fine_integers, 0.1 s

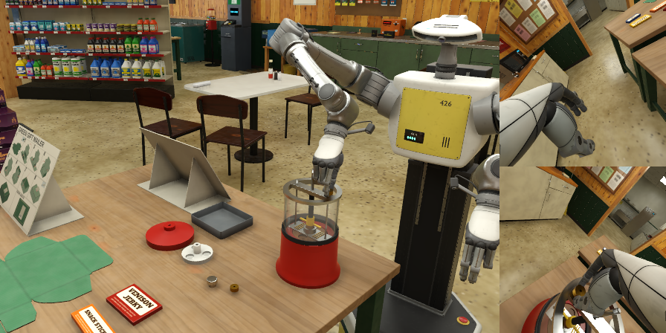R 598 -109 294, 1 -1 -100, 99 16 1, 10, tips 15 32 134, 18 67 136, 7 49 67, -11 46 60. L 600 272 205, 0 0 -100, -98 -17 0, 56, tips 13 -15 134, 26 -87 135, 7 -87 135, -11 -43 72. Base. Camera 1569 410 794, -72 -59 -37, -64 77 0
59816,-10901,29390,20275,23783,-49,1004,1542,3157,13423,1755,6695,13552,695,4868,6739,-1085,4636,6008,59962,27191,20454,-24043,20170,37,5584,1271,-1476,13393,2550,-8660,13549,728,-8700,13534,-1064,-4348,7188,0,0,0

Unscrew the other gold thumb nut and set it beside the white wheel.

59855,-10865,29413,20393,23795,17,0,1739,4932,12920,1855,5195,13052,688,4794,6809,-1081,4556,6076,59956,27325,20410,-24049,20174,25,5596,1285,-1463,13393,2553,-8642,13549,733,-8713,13535,-1065,-4422,7145,-3,2,-4
